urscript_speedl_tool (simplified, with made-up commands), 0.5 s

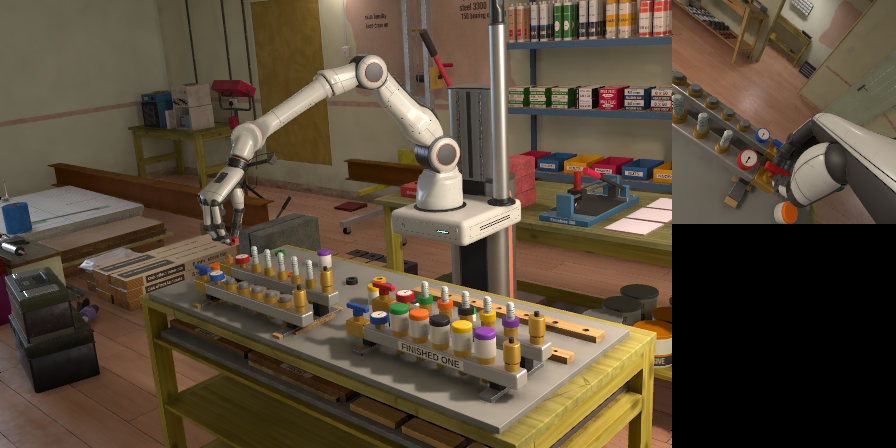R -351 571 2019, 2 100 1, -70 2 -71, 8, tips 21 51 176, 34 80 178, 10 80 178, -14 60 79, -31 59 72. Base. Camera 742, -2 27 96, 100 8 0

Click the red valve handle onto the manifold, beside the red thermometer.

speedl(in_tool([-0.008, 0.012, 0.005, 0.00, 0.00, 0.01]), a=5)
rq_move(255)
set_thumb([0.000, 0.000, 0.000])
set_index([0.000, 0.000, 0.000])
set_middle([0.000, 0.000, 0.000])
set_ring([0.000, 0.000, 0.000])
set_little([0.000, 0.000, 0.000])
set_base([0.000, 0.000, 0.000])
